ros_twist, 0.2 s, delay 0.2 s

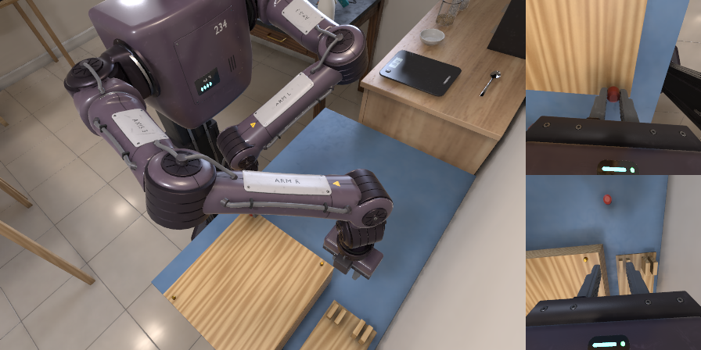R 570 -92 167, 0 0 -100, 100 0 0, 40. L 269 -98 115, 0 -1 -100, -100 -1 0, 19. Base. Camera 653 -364 901, -45 39 -80, 75 65 -10

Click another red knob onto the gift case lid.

right_twist: {linear: {x: 0.000, y: 0.000, z: 0.000}, angular: {x: 0.00, y: 0.00, z: 0.00}}
right_gripper: {position: 0.040}
left_twist: {linear: {x: 0.000, y: 0.000, z: -0.012}, angular: {x: 0.00, y: 0.00, z: 0.00}}
left_gripper: {position: 0.000}
cmd_vel: {linear: {x: 0.000, y: 0.000}, angular: {z: 0.00}}
